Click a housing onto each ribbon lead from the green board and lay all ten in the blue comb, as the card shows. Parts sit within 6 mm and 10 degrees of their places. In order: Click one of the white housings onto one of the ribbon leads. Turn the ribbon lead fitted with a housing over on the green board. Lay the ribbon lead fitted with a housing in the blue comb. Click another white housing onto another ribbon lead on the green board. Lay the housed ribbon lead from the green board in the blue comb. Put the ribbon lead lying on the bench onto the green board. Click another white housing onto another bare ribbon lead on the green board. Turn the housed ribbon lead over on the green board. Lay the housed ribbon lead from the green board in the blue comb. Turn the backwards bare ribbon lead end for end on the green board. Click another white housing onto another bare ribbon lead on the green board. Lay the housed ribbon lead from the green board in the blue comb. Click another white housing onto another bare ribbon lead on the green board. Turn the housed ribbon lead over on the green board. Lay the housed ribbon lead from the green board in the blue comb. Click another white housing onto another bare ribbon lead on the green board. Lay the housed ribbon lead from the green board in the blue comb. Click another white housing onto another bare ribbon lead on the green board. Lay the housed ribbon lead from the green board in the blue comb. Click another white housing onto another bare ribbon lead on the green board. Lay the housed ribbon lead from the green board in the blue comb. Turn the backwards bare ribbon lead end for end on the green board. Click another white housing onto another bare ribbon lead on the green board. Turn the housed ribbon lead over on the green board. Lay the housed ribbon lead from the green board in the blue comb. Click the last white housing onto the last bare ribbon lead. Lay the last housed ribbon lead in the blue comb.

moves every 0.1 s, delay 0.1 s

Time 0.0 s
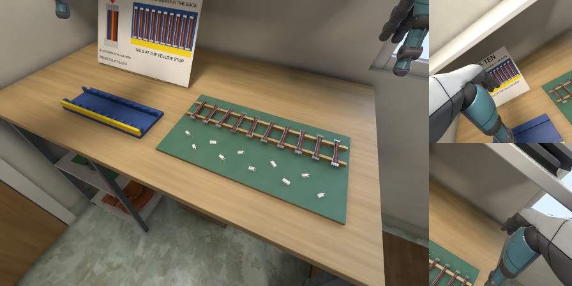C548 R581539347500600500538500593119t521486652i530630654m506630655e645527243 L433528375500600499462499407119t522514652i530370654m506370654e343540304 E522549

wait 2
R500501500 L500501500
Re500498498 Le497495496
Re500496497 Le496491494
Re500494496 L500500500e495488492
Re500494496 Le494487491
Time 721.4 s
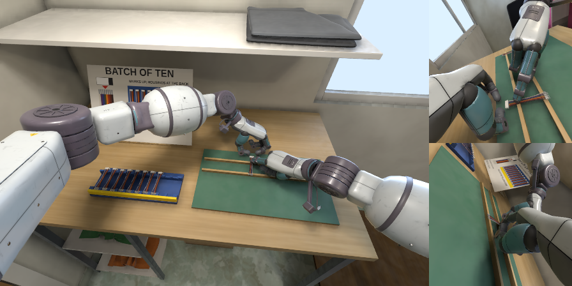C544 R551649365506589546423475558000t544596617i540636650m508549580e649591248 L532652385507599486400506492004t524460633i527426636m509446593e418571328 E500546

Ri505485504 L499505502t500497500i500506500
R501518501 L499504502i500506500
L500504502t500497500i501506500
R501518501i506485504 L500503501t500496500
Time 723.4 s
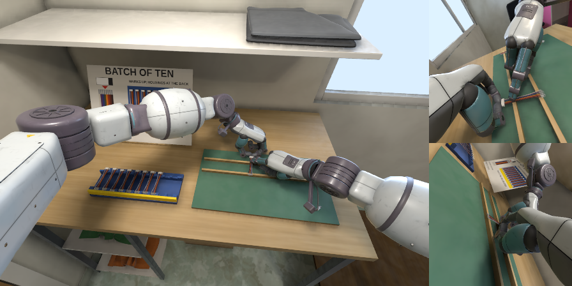C544 R551649366504588547423473557000t544596617i541636650m508549580e649591248 L531654383507599487401506492000t523450632i528435635m509445583e416571327 E500546

Ri504484504 Li501506497m500500497
L500503498m500499497
R501519503 L500504497
L500504496
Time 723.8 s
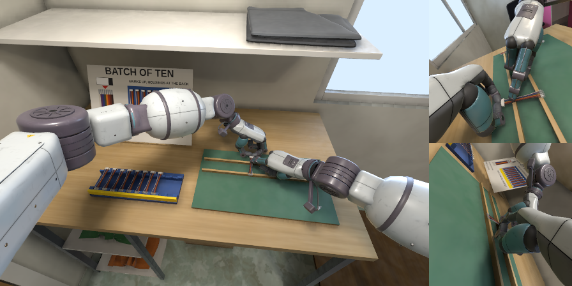C544 R551649366504588547422473557000t544596617i541635650m508549580e649591248 L531654383507599487401506492000t522450632i528435635m509444579e416571327 E500546

hold
Ri504485505
Ri503486505
hold
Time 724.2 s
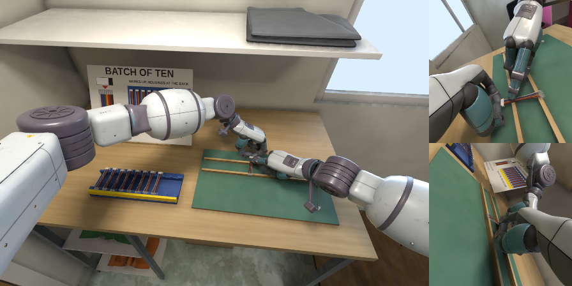C544 R551649366504588547422473557000t544596617i541636650m508549580e650591248 L531654383507599486401506492000t522450632i528435635m509444579e416571327 E500546

Ri503485504
R501518501i503486504 L500502501t502499499i500502498m500500502
R501518499 L501501505t502506501i499493500m500501508
R500518498i503485504 L502499507t502512503i498486501m500501509
L502496508500501500500t501512503i498487501m499500507
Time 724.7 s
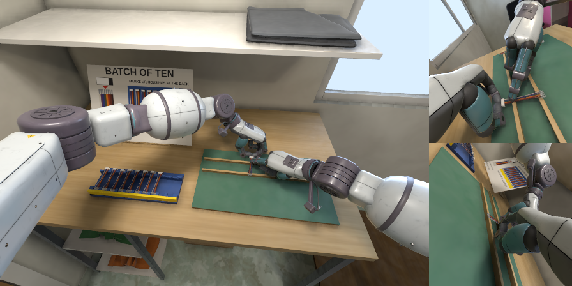C544 R551649365504588546422474557000t544596617i540637650m508549580e650591248 L532654384507599486401506492000t524453632i528432634m509445584e417571327 E500546

L501498506493508501500t500509501m499500507
L501502502485517502500t500503499
L502504498484519501500m500500503e553508505
Ri506484504 L501502495490512500500m500500501e529502503
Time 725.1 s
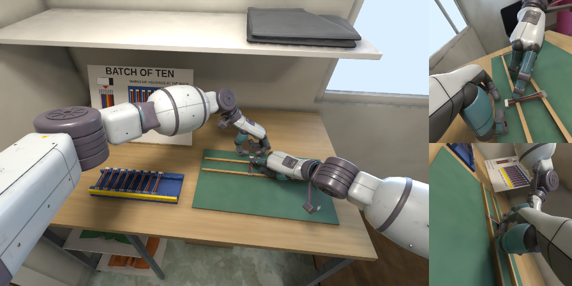C544 R551649365505588546423474558000t544596617i539637649m508549580e650592248 L532652384503596474400505506010t524463633i526421635m508446592e431574329 E500546

L499502493
R501517501i505482505 L497502493
L498502496
Ri506482505
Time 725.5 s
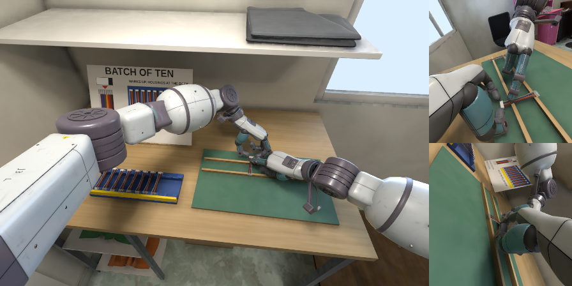C544 R551649365505588546423474558000t544596617i539637649m508549580e650592248 L532652381501595469401505513010t524463633i526421636m508446593e431574329 E500546

Ri506482505
hold
Ri506481505
Lt500497500i500503500
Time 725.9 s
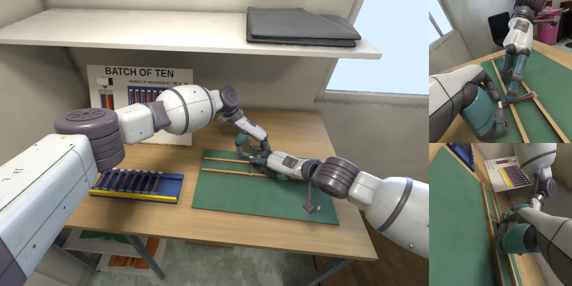C544 R551649365505588546423474558000t544596617i540637649m508549580e649592248 L531652381501595468401505512010t524463633i526421636m508446593e431574329 E500546

Lt500495500i501505500
Ri506480506 L500502501500501501500i501505500
Lt500502500i501505500
Lt500501500i500501500
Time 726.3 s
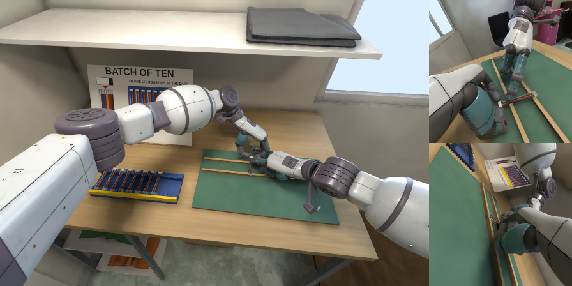C544 R551649365505588546423474558000t544596617i540637649m508549580e649592248 L531652380500595469401505513005t524460633i527425636m508446593e431573329 E500546

Lt500498499i500502499m500500499
Ri506480505 Lt501495498i500503498m500500496
Lt501494497i501504497
L501502503t501495498m500500496
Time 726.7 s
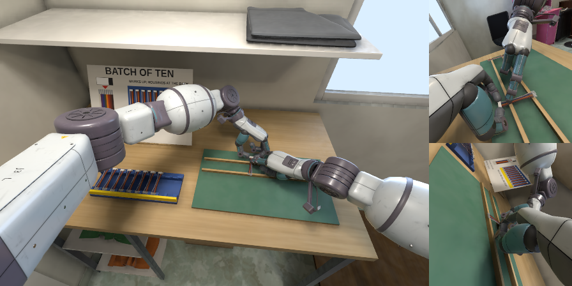C544 R551649365505588546423474558000t544596617i540637650m508549580e649592248 L531652380500595469401504513004t524461633i527427635m508446590e431573329 E500546

Ri506480505 Lt501494498i501505498m500500496
L501503504m500500496
Ri506480505 Lt500495499i500504499m500500496
Lm500500496
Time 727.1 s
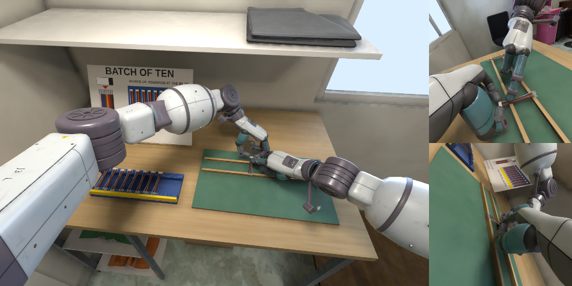C544 R551649366505588546423474558000t544596617i540636650m508549580e649592248 L532652381500595469401504513003t525460632i527428634m508446585e432574329 E500546

hold
Lt500497499i500502500m500499497
Lt500498500i500501500m500500499
Lt500499500i500501500m500500501
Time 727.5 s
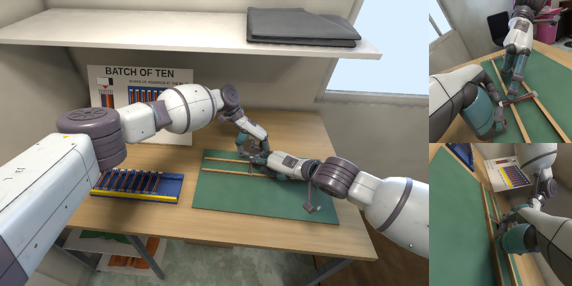C544 R551649366505588546423474558000t544596617i540636650m508549580e649592248 L532652381500595469401504513003t524460633i527428635m508445581e432573329 E500546

Ri506479504 Lt500501500i500500499
Li500499500
Lt500501500m500500501
Lt500501500i500498500
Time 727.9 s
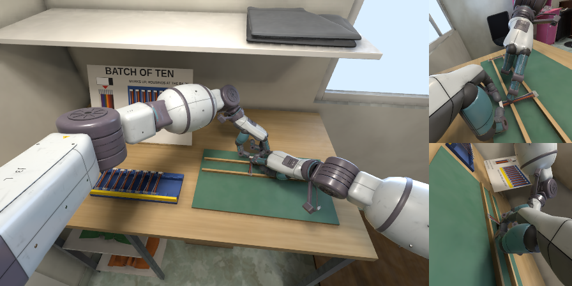C544 R551649365505588546423474558000t544596617i540636649m508549580e649592248 L532652381500595469401504513005t524461633i527427635m508445582e432574329 E500546

Ri505478505 L500502501t500504500i499496500
hold
Ri505477506 Li500498500
Lt500499500i500498500m500501504
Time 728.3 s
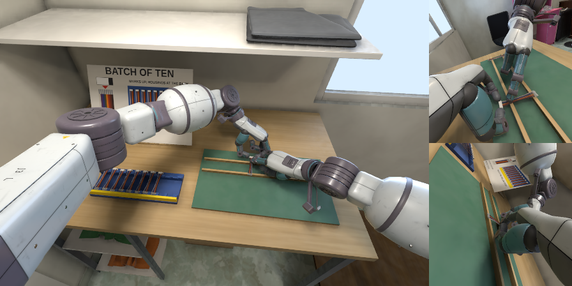C544 R550649365505588546423474558000t544596617i540636649m508549580e649592248 L532652381500595469401504513010t524465633i526423635m508445583e432574329 E500546

R502517500i505477506 Lm500500507
R501514500i505478506 Lm500500507
R501511501 L500501502m500500505
R501508501 L500500501m500500503
